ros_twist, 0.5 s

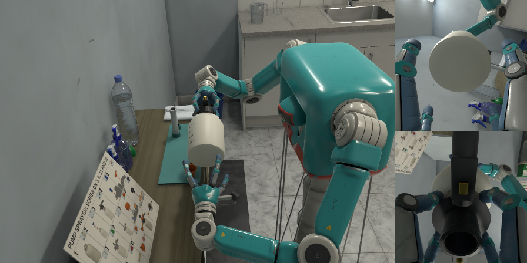R 401 -93 325, 9 96 -25, -74 23 63, 65, tips 0 -39 122, 39 0 122, 0 40 122, -40 0 122. L 419 140 261, -10 -96 27, -84 -6 -53, 126, tips 0 73 123, 73 0 123, 0 -73 123, -73 0 123. Base. Camera 431 1061 981, 0 -85 -53, -100 5 -8

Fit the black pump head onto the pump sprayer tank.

right_twist: {linear: {x: 0.000, y: 0.000, z: 0.000}, angular: {x: 0.00, y: 0.00, z: 0.00}}
right_gripper: {position: 0.051}
right_thumb: {thumb_x: 0.000, thumb_y: 0.000, thumb_z: 0.000}
right_index: {index_x: 0.000, index_y: 0.000, index_z: 0.000}
right_middle: {middle_x: 0.000, middle_y: 0.000, middle_z: 0.000}
right_ring: {ring_x: 0.000, ring_y: 0.000, ring_z: 0.000}
left_twist: {linear: {x: -0.002, y: -0.093, z: 0.029}, angular: {x: 0.04, y: 0.17, z: -0.04}}
left_gripper: {position: 0.126}
left_thumb: {thumb_x: 0.000, thumb_y: 0.000, thumb_z: 0.000}
left_index: {index_x: 0.000, index_y: 0.000, index_z: 0.000}
left_middle: {middle_x: 0.000, middle_y: 0.000, middle_z: 0.000}
left_ring: {ring_x: 0.000, ring_y: 0.000, ring_z: 0.000}
cmd_vel: {linear: {x: 0.000, y: 0.000}, angular: {z: 0.000}}
